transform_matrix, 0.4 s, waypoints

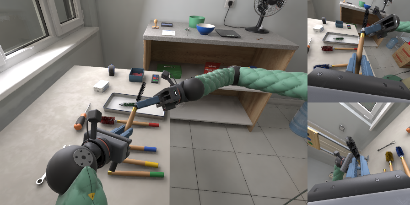R 798 -117 242, 79 61 -5, 41 -58 -71, 11. L 821 -36 198, -17 -91 -37, -98 18 0, 16. Camera 680 308 577, 14 -79 -59, -98 -20 4
right matrix: 0.465 0.405 0.787 0.798 -0.537 -0.578 0.614 -0.117 0.704 -0.708 -0.051 0.242; gripper: 0.011
left matrix: -0.066 -0.984 -0.168 0.821 -0.367 0.181 -0.912 -0.036 0.928 0.002 -0.373 0.198; gripper: 0.016

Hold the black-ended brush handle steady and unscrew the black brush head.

right matrix: 0.143 0.895 0.422 0.802 -0.331 -0.359 0.873 -0.123 0.933 -0.264 0.245 0.237; gripper: 0.000
left matrix: -0.069 -0.982 -0.175 0.821 -0.358 0.188 -0.915 -0.035 0.931 -0.001 -0.365 0.200; gripper: 0.000
